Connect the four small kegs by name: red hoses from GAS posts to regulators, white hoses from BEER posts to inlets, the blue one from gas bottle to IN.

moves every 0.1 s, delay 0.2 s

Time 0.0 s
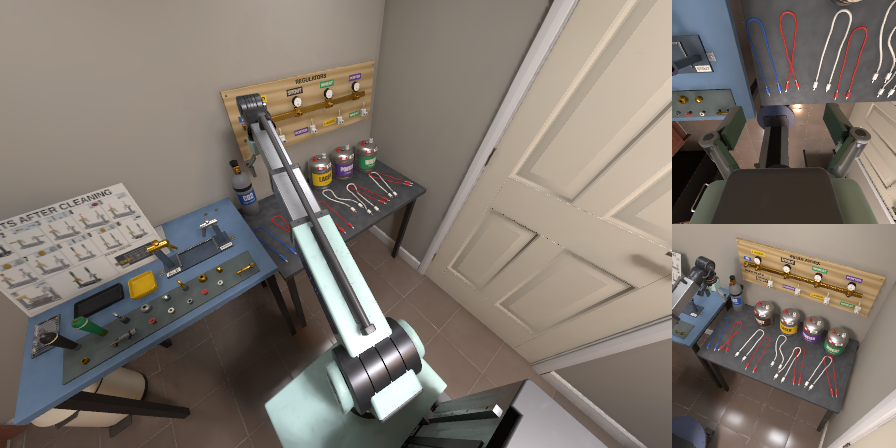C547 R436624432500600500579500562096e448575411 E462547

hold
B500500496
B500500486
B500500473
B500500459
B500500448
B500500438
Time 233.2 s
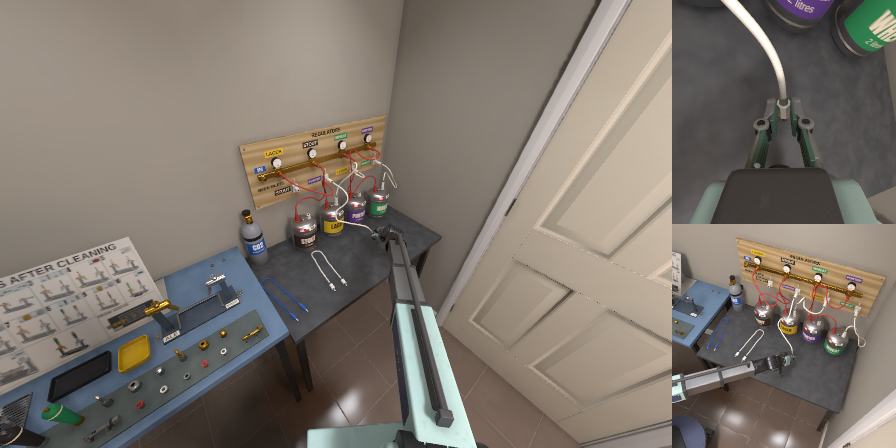C538 R554702478482568571575462554015e562659413 E496538

hold
R501495506501500501500
R502489513502499504500
R503479526503499507500
R502470537504498511500
R498461547505498514500
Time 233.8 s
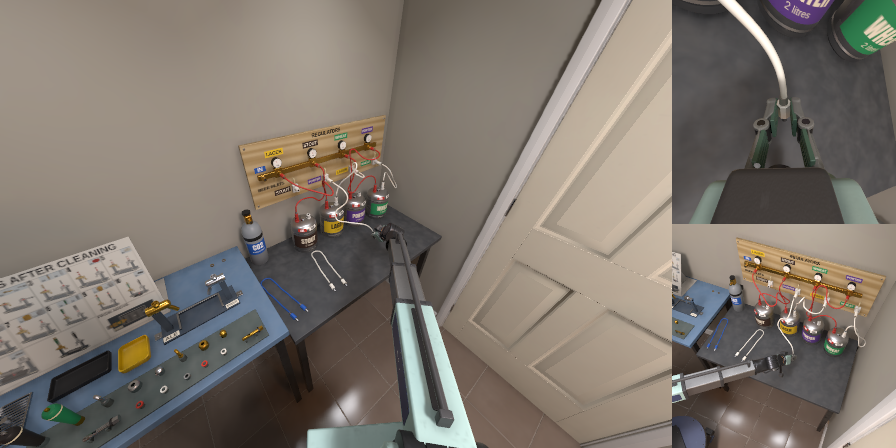C538 R555700480481567572575463554015e562658414 E496538

R494454551505497516500
R488449553505497517500
R483447552505496517500
R480446551505496517500
R479446550505496517500
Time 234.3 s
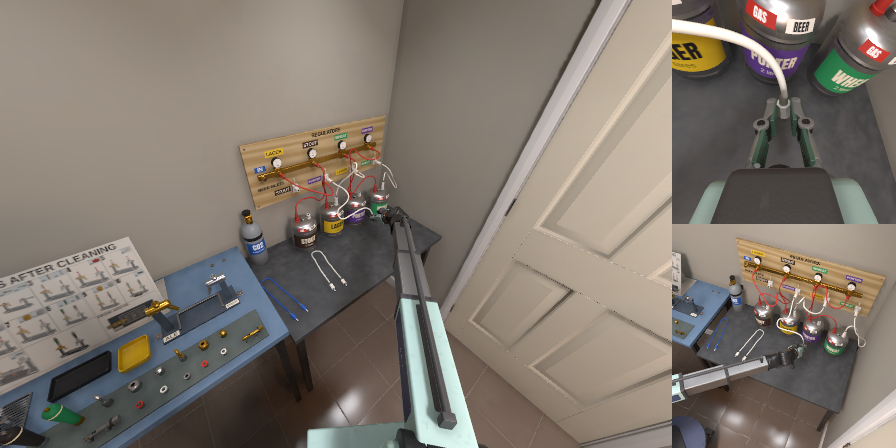C538 R553683499466557575580475555015e569648432 E496538

R479448550505496517500
R479452548504495517500
R480464543503496514500
R482478537503497511500
R484495528502498507500
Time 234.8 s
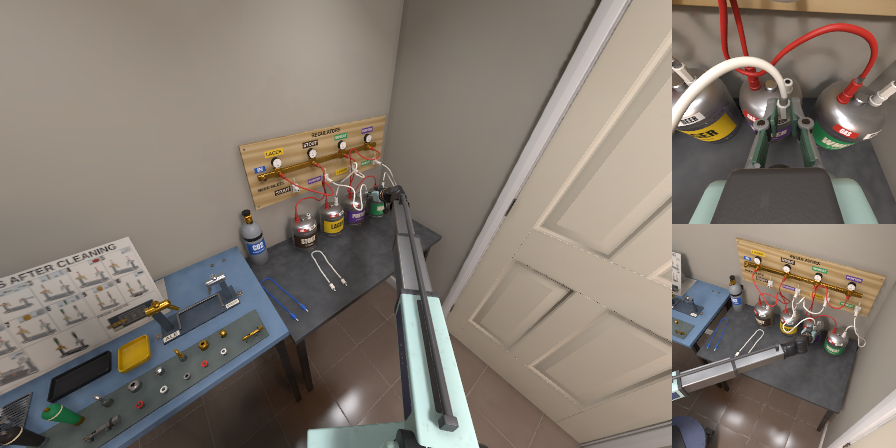C538 R544659522448540576580492559015e570636454 E496538

R487506521
R491511513
R494509508
R497506504
hold
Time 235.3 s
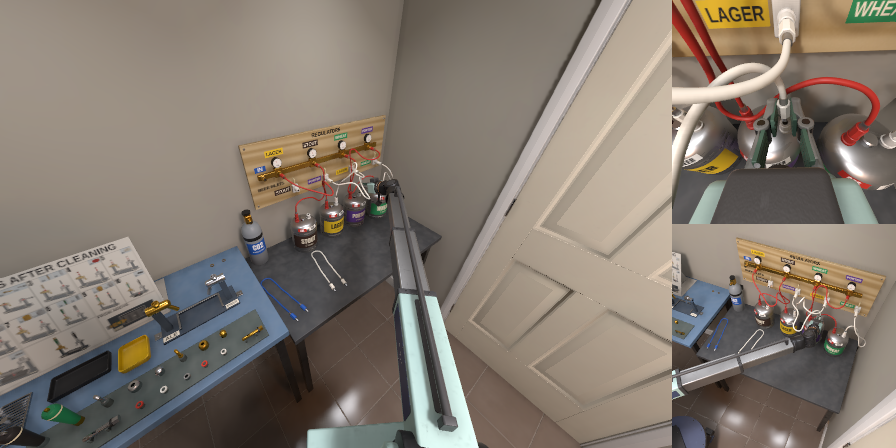C538 R537656534442533575579499562015e568637467 E496538

hold
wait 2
R500503500
R501505500
R501507500
R501507500
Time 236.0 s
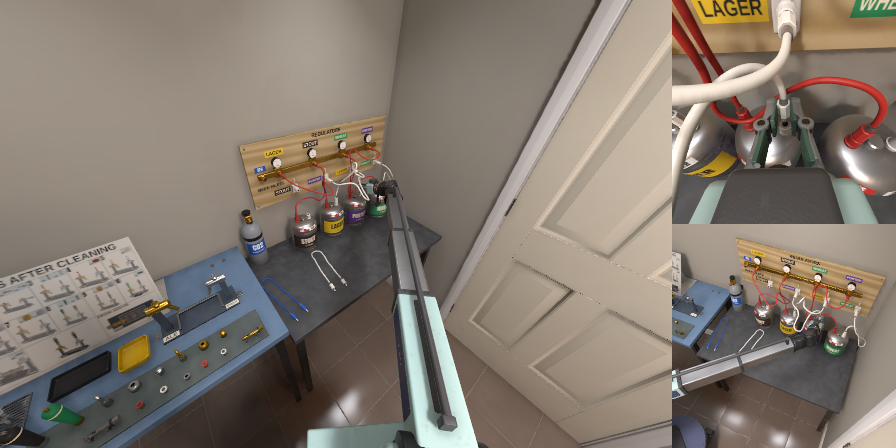C538 R537658535442533575579499562015e567638468 E496538

R500507500
R500507500
R500507500
R500507501
R499508501
